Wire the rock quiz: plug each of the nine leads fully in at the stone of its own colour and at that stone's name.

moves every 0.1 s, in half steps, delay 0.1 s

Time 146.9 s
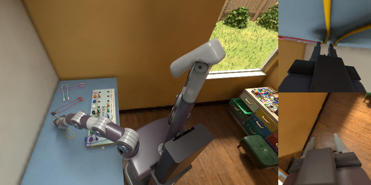C545 R628697460530583546571513431060e583602390 L340756419442557558429500430028e422678365

L501504499
L501504499
hold
hold
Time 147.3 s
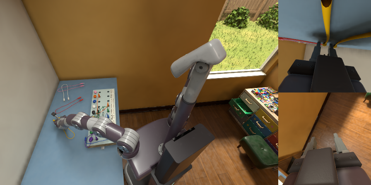C545 R628697460530583546571513431060e583602390 L340756419442557558429500430028e422679365

L501502499500500500472
hold
hold
hold
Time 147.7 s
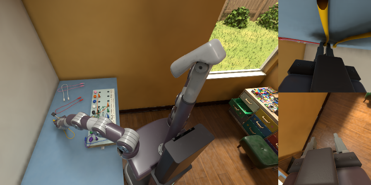C545 R628697460530583546571513431060e583602390 L340756419442557558429500429011e422679364

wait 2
L506472503496504499500
L511444509490510501500
L518426521479520504500
L529434530469528505500
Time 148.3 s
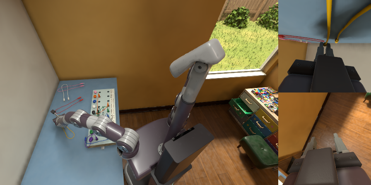C545 R628697460530583546571513431060e583602390 L341750420444559558426496433011e423673365

L532442533466528505500
L532456533470524504500
L528464529476520504500
L525468526479518504500
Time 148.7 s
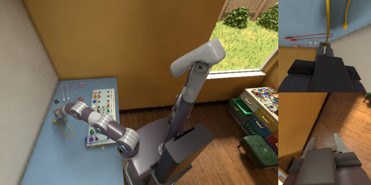C545 R628697460530583546571513431060e583602390 L348738428453570553415479452011e426658371

L525468526479518504500
L525468526477518505500
L529464530474520505500
L536460531470524507500
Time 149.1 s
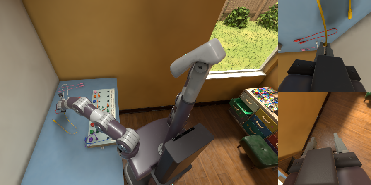C545 R628697460530583546571513431060e583602390 L353732434457577547410469468011e429653375

L552456530462532507500
L571454520453538509500
L591464495448542509500
L605476473445544509500
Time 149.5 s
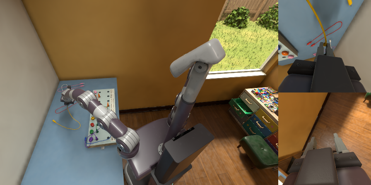C545 R628697460530583546571513431060e583602390 L367723439462586532409458504011e438643380

L612486460445546509500
L616490456445546509500
L616494456445544509500
L615494457445542509500
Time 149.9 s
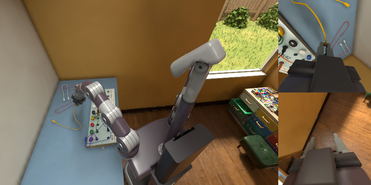C545 R628697460530583546571513431060e583602390 L390721431461591510421461547011e451629383

L616494456446542508500
L615496457446542508500
L614504459446542508500
L608518461446542508500
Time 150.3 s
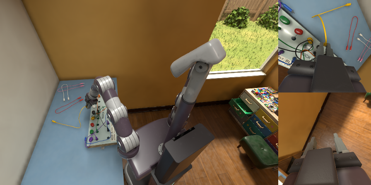C545 R628697460530583546571513431060e583602390 L414721423454588489443480580011e466622386

L582548473456534507500
L553576482470524504500
L526578489483512500500
L510558493493506499500
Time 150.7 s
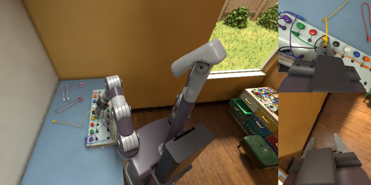C545 R628697461530583546571513431060e583602390 L426733419447582477459499591011e471630395

L501530496
hold
hold
hold
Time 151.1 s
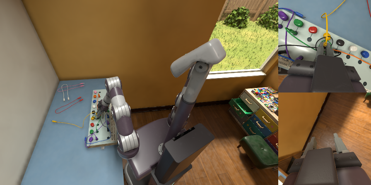C545 R628697460530583546571513431060e583602390 L426737419447582478460500592011e471632396

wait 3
L499498496
hold
L499500496
hold
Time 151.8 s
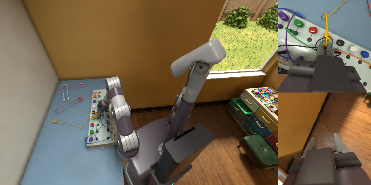C545 R628697461530583546571513431060e583602390 L426737419448582477460500592011e471632396

hold
L490498490
L480500483
L483508486
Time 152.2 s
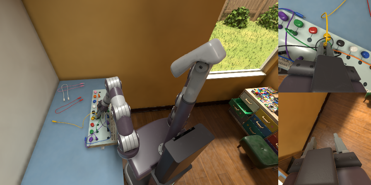C545 R628697461530583546571513431060e583602390 L425738418448582477460500592011e469632396

L493516493
L499516499
L503512500
L516504504
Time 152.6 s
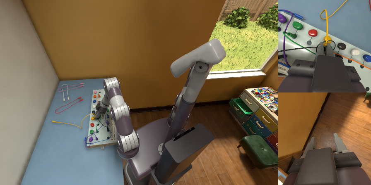C545 R628697461530583546571513431060e583602390 L423740417448582477460500592011e468634396

L528500509
L537498515
L539498515
L537498515
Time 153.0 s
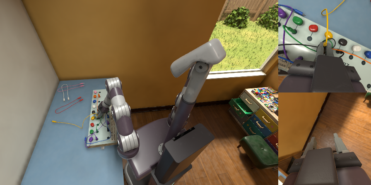C545 R628697460530583546571513431060e583602390 L429741419447582477460500592011e473635399

L528500512
L508498503
L487494493
L469488483
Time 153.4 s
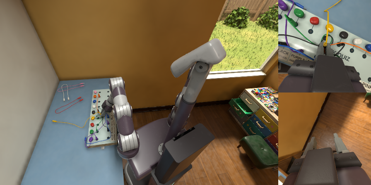C545 R628697461530583546571513431060e583602390 L433741421448582477460500592011e474635399

L461484480
L470488484
hold
L500496497
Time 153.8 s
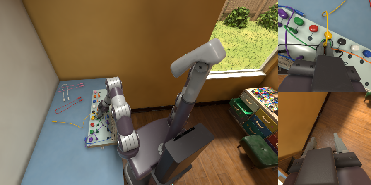C545 R628697460530583546571513431060e583602390 L427739418448582478460500592011e471633397

hold
hold
L507474501
L514446506
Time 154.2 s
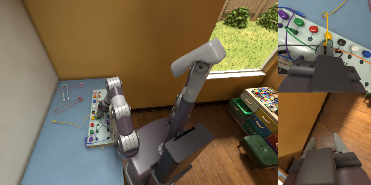C545 R628697461530583546571513431060e583602390 L427738418448582477460500592011e472632396

L521426510
L523422512
L527438519
L529462524
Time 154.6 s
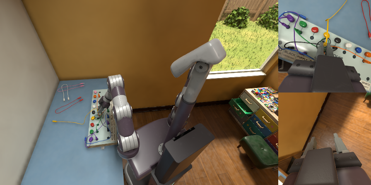C545 R629697460530583546571513431060e583602390 L432723421447582478461499592011e477623391

L527494527
L522524523
L514552511
L506562503501500501500
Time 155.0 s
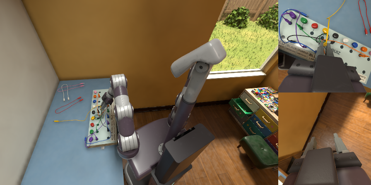C545 R628697461530583546571513431060e583602390 L437724426447582477460500592011e479627395

L499544499
hold
hold
hold
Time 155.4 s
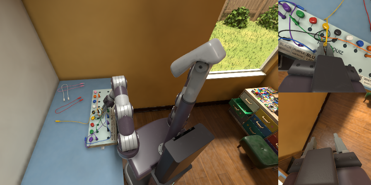C545 R628697461530583546571513431060e583602390 L437732426447582477460499592011e479631398

L500468497
L499440496500502500500
L492436489500514500500
L482454481500526500500
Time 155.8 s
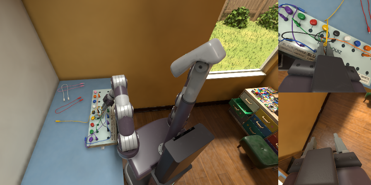C545 R628697461530583546571513431060e583602390 L437724426447582479462499592011e480624393

L473476479500532500500
L471498476500532500500
L475522480499530501500
L485540484499526501500
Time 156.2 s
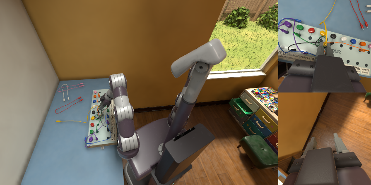C545 R628697460530583546571513431060e583602390 L432721422443582491484499599011e477619387

L494552491500518500500
L499554496
L500554500
L500548500
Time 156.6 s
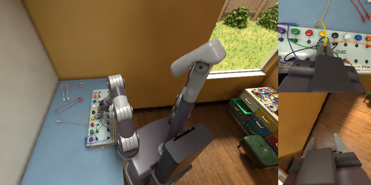C545 R628697460530583546571513431060e583602390 L430731420442582497494500600011e475624390

L501528499
hold
hold
L500498497
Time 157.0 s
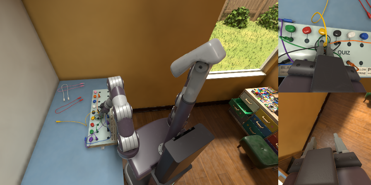C545 R628697461530583546571513431060e583602390 L430737421442582497494500600011e474629393

L497500497
L492500491
L485500484
L483502483
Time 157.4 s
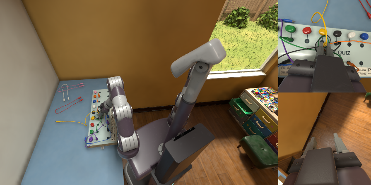C545 R628697461530583546571513431060e583602390 L429738420442582497494500600011e473629393

L487506487
hold
hold
hold
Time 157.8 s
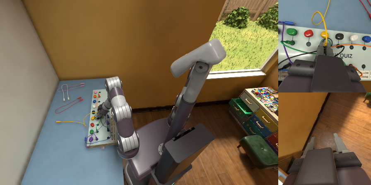C545 R628697460530583546571513431060e583602390 L427739418442582497494500600011e472629392

L500504497
L500510497
L500512497
L500512497
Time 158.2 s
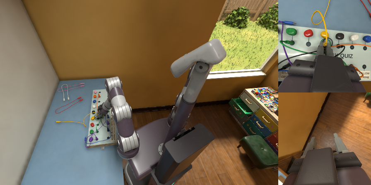C545 R628697460530583546571513431060e583602390 L427740418442582497494500600011e471631393

L500510497
L499510499
L499510499
L500510497
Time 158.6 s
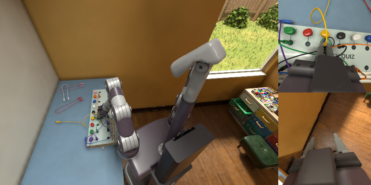C545 R629697460530583546571513431060e583602390 L427742418442582497494500600011e471632394

hold
L500504497
hold
hold
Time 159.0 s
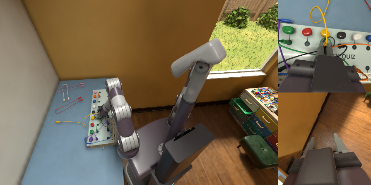C545 R628697460530583546571513431060e583602390 L427743418442582497494499600011e471633394

L499510499
L499518499
L499522499
L499526499
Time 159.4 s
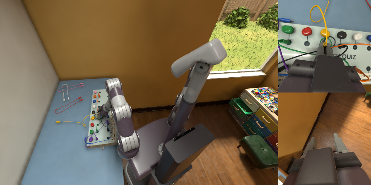C545 R629697460530583546571513431060e583602390 L427745418442581497494500600011e471635396

L499520499
hold
hold
L499508499
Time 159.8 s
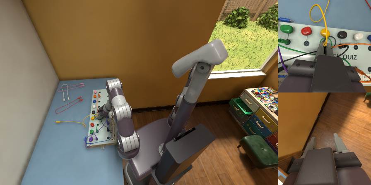C545 R629697460530583547571514431060e583602390 L427745418441580497494499600011e471635396

L499500499
L499498499
hold
hold
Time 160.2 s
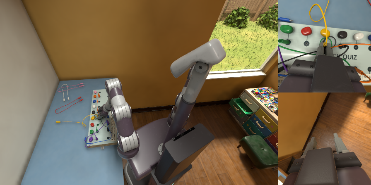C545 R628697460530583546571513431060e583602390 L427745418442582497494500600011e471635395

L499498499500500500514
hold
hold
hold
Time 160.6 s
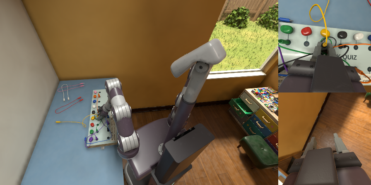C545 R628697460530583546571513431060e583602390 L427745418442582496494500600025e471634395

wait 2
L513482499
L524462499
L528440500
L527428499
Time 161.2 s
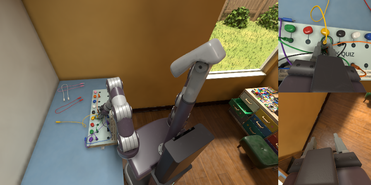C545 R628697461530583546571513431060e583602390 L431738418442582497494500600025e474629393

L520422497
L511426497
L506440497
L504460499
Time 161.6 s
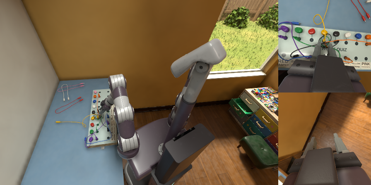C545 R629697460530583546571513431060e583602390 L434724418442582497494499600025e479618385

L503478500
hold
L499498499
hold
B500500501
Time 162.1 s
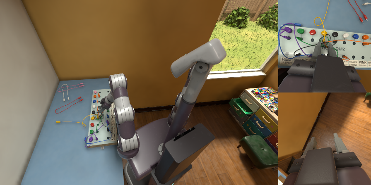C545 R628697460530583546571513431060e583602390 L434721418442582497494500600025e479617384

B502498506
B506493517
B511488531
B516484543
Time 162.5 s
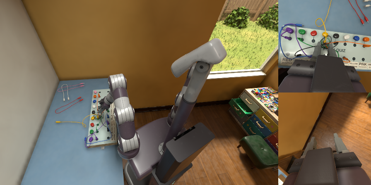C545 R624696467528583548574513434060e582602395 L432721416443582494489499599025e479617384

B520480553
B524477563
B527474571
B529473576
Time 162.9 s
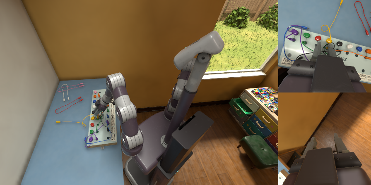C545 R604697493519583552584513448060e575602414 L424721408444582484472500596025e476617385

B530472579
B530472580
B529472578
B528473574
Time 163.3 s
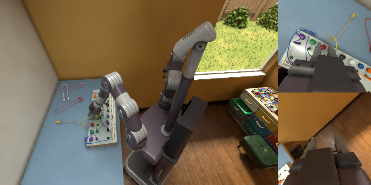C545 R576697517508584554593513466060e566602432 L417721398449582473453500588025e473617385

B526475569
B523478562
B519481552
B515485541
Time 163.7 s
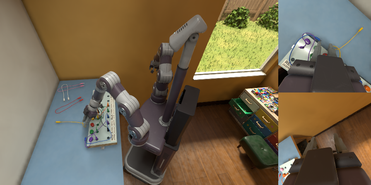C545 R542697536496584555598513487060e548602452 L411721386456582463436500577025e469617385

B510489528
B506494515
hold
hold
